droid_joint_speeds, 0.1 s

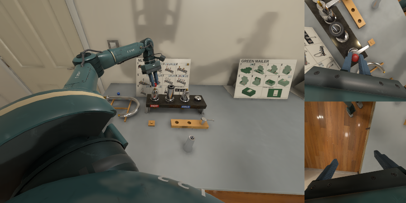R joints 138 55 -112 95 -62 106 -117, 418 -308 394, 0 1 -100, 42 91 1, 110. L joints 92 69 -87 70 -71 95 -88, 477 458 207, 0 -34 -94, -100 1 0, 21. Torso joints 456. Base. Head 47 40. Camera 87 62 534, 52 56 -64, 73 -68 0

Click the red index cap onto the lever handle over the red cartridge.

[0.00, 0.00, 0.00, 0.00, 0.00, 0.00, 0.00, 0.00, -0.06, 0.02, -0.01, 0.04, 0.00, -0.07, -0.01, 0.88, -0.001, 0.000, 0.000, 0.00, 0.00, 0.00]
